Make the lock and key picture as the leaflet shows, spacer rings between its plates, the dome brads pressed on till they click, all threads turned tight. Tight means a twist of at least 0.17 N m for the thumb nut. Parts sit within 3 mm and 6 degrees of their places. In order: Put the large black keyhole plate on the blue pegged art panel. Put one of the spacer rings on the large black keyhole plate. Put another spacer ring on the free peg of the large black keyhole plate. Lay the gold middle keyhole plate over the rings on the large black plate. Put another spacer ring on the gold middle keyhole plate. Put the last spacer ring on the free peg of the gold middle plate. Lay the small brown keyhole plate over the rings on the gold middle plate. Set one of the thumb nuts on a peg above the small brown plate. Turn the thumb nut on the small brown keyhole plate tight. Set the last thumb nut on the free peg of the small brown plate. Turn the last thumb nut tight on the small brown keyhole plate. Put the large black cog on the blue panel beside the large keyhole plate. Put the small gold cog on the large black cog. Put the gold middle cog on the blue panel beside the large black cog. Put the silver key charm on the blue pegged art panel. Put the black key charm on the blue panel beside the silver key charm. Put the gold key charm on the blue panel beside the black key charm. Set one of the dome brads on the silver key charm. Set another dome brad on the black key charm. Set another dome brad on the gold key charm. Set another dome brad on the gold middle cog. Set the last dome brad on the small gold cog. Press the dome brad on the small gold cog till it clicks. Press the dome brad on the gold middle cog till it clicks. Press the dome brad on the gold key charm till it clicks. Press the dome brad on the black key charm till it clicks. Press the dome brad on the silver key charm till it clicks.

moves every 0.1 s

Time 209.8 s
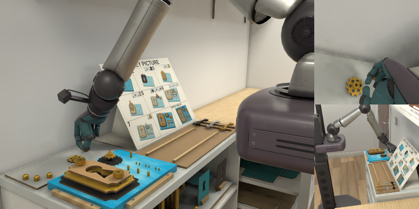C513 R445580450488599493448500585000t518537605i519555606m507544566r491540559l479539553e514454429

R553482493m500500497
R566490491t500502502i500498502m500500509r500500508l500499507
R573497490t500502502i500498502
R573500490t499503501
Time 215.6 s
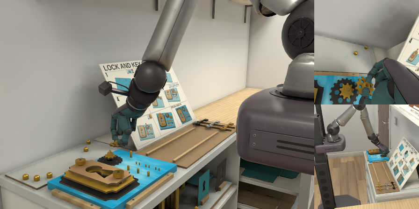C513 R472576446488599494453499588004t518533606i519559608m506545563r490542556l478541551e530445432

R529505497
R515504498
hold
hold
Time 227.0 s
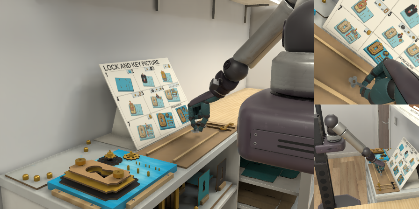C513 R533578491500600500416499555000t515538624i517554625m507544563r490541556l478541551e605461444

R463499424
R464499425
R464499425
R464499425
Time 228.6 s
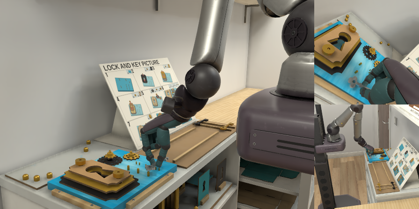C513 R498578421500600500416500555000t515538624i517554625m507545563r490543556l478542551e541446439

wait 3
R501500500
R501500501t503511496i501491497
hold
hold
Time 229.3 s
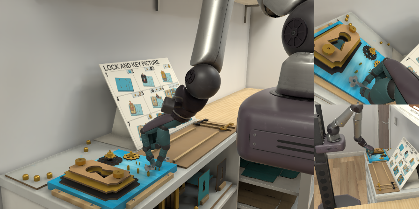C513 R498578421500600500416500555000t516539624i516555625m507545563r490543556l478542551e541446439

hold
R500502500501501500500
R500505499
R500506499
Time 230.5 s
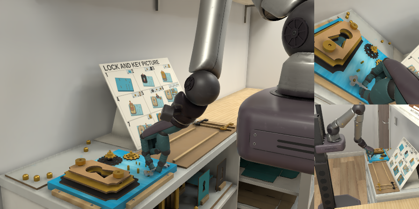C513 R497581422500600501417500555000t516536624i516557625m507545563r490543556l478542551e539450442

Rt500498500i499504501
Ri499504501
Rt500499500i499504501
R501499500t500500499i499505501
R501492501t500501500
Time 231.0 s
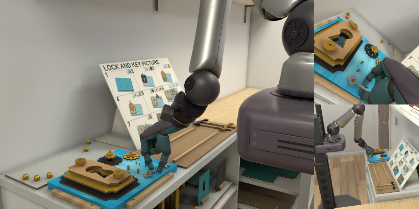C513 R497581421500600501417500555003t516534623i516560626m507545563r490543556l478542551e539450442

R502485503t500499500i499507500m500500502r500499502l500499501
R506484512t500497501i500503500m500498504r500499504l500498503
R510488524t499497501i500501500m500499507l501498506
R517494542i500499500m500500504r500499506l501499504e541488503
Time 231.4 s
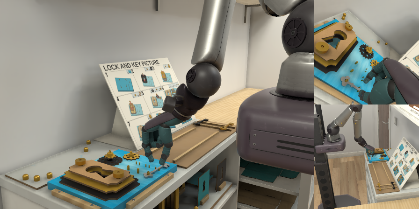C513 R499577426501600501417500555007t516532624i515564626m507543568r490542560l478540556e543445439

R522497558m500500503e552493508
R528499569m499500502r500499505l500500502e560497510
R530500574i500499500e562501509
R532500575m500500502l500500502e561506508
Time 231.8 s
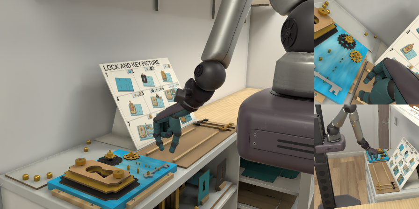C513 R505577444500600501417500555007t515531625i515564626m506543570r490540565l478540558e560443441

R531500575m500500502
R532500575500500500500m500500502
R531500576m500500502l501499501
R531500576m500500502
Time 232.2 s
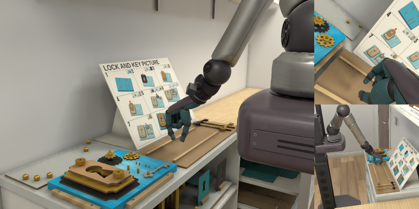C513 R516577470501600500417500555007t515531625i515563626m506543573r490540566l478539559e578447444

R531500576
R531501575500500500500
R531500575
R531500575
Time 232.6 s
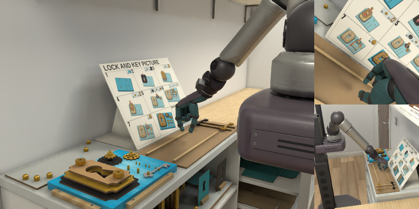C513 R524577491501600500416501555007t515531625i515563626m506543574r490540566l479539560e593457447

R531500576
R531500575500500501500
R530500575
R530501573
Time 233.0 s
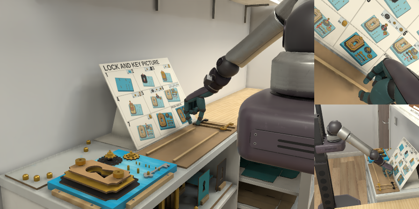C513 R533578515500600500416500555007t515531625i515563626m506543574r490540566l479539560e603471450

R528502569
R523504557
R517506542
R511505524
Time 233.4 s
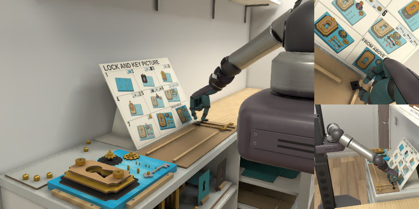C513 R541579536500600499416500555007t515531625i515563626m506543574r490540566l479539560e602485454

R505503511
R502501503
hold
hold
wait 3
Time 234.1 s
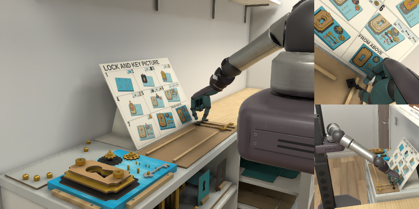C513 R542580538500600500416500555007t515531625i515563626m506543574r490540566l479539560e601488455

R500498498
hold
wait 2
R501503499
R502507499
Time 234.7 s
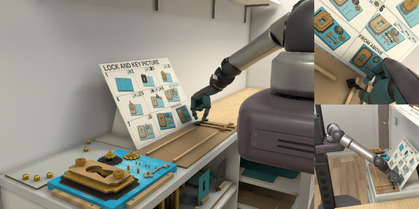C513 R542580538500600500416500555007t515531625i515563626m506543574r490540566l479539560e601487455

R502510499
R501510499t500506500i501494500
R500507499
R500504499t500506500i501494500
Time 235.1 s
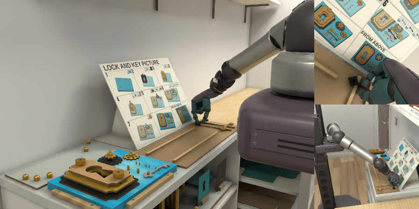C513 R543583538500600500416500555003t515534625i516560626m506543574r490540566l479539560e601490455

Rt500506500i501494500
Rt500506500i501494500
Rt500502499i500496499
Rt500506497i500493497m500500499r500500499l500500499
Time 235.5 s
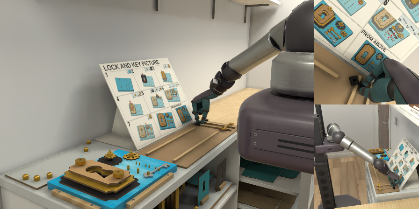C513 R542584538500600500416500555000t515538626i517556627m506543574r490540566l479539560e601490455

Rt501510495i501489495m500500497r500500497l500500497
Rt502515495l501500497
R501498499m500500497r500500497l501501497
R500493499t502513496i502490496m500500497r500500497l501501497
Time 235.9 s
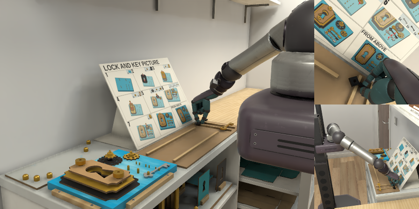C513 R543584538500600500416500555000t515540624i516555626m506543571r490540563l479539556e601490455

R500488498t501511496i502488495m500500497
R498483493m500500497r500500497l500500498
R494481485
R487485469m500500497r500501497l500500498
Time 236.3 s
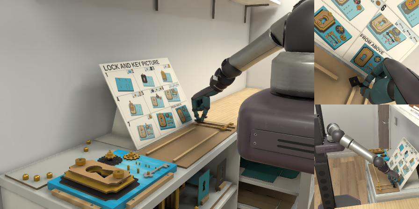C513 R542580536500600500416500555000t515539624i516555625m506544567r490540559l479540554e602486455

R479490453
R472496438t502511496m500500497r500501498l500501498
R468498430
R467499425
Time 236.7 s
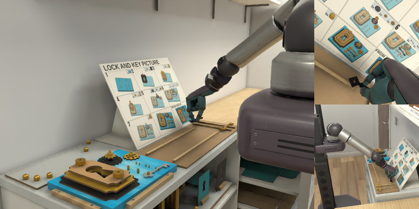C513 R534578521500600500416500555000t515539624i516555625m507544564r490541557l478541551e602474451

R466499423m500501499r500501499l500501499
R466499422
R466499422
R466499423i502489496m500501499r499501499
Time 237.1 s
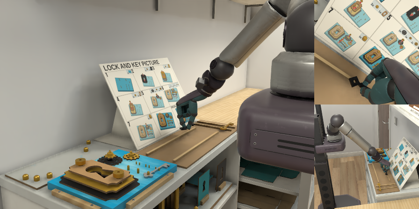C513 R523578497500600500416500555000t515539624i516555625m507545563r490542556l478542551e594460448

R466499423
R466499423
R467499423
R467499423
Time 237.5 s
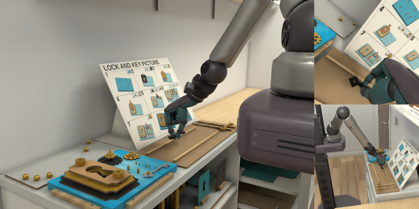C513 R512578473500600500416500555000t515540624i516555625m507546563r489543556l478542550e578449446

R467499423
R467499423e435486487
R467500423e435491485
R468500425e436495483
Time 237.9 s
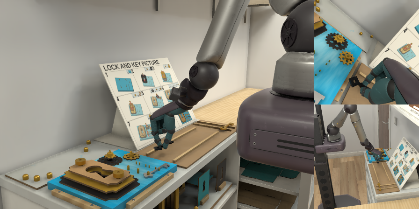C513 R503578452499600500416500555000t515540624i516555625m507546563r489543556l478542550e557444442

R469500428e437498481
R474499439e447500482
R481499452e459501485
R489499470e475501490
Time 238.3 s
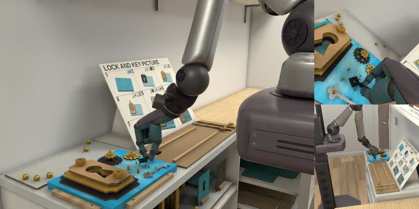C513 R492578429500600500416500555000t515540624i516555625m507546563r489543556l478542550e540443437

Re487501495
hold
hold
Rt503511497r500501500
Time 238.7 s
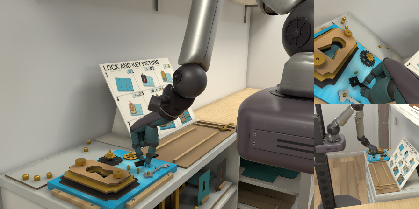C513 R491578426500600500416500555000t515540624i516555625m507546563r489543556l478542550e537444435

R501500500
R501500500500501500500
R501502499501504499500
R501503499502508498500
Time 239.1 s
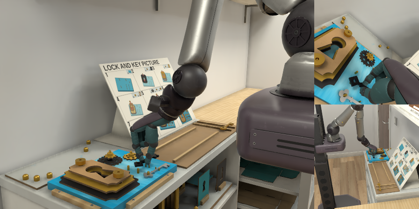C513 R491578426500600500417500556000t515539624i516555625m507546563r490543556l478542550e536444435

R500504498503509498500
R500504498503508498500
R500504499
R501505500501503499500
